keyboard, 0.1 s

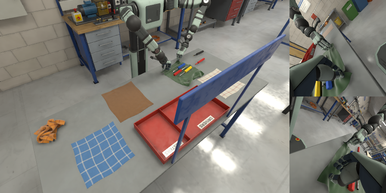R 164 741 1037, -1 100 0, 71 1 70, 22, tips 13 23 104, 17 56 105, 4 58 105, -11 59 102. L 302 740 1185, 0 100 0, 62 0 79, 0, tips 13 -36 105, 14 -47 106, 6 -38 53, -8 -36 47. Base. Camera 770, -1 72 69, 100 1 0

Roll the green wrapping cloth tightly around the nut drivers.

R> z4
